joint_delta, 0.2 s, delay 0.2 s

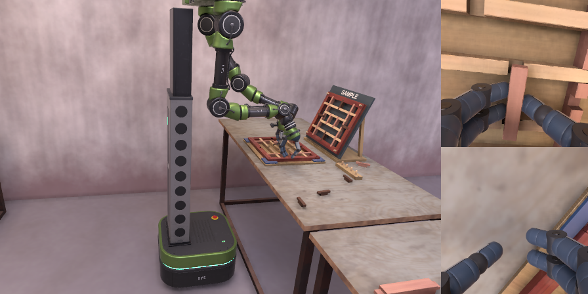R joints 1 -10 102 -32 -66 -124, 440 -282 74, 0 0 -100, -64 77 0, 22, tips 0 -20 145, 12 20 147, -12 19 146. L joints -31 28 45 -35 -100 -56, 519 29 35, -4 5 -100, -2 100 6, 9, tips 0 13 145, 12 -12 147, -12 -13 146. Torso joints 774. Base. Camera -296 -1723 677, 23 91 -34, 97 -22 5

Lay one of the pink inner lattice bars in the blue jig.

R500500500500500500499t500500500i500500500m500500500 L493492498495518525491t500487495i500513494m500512495 B500500500
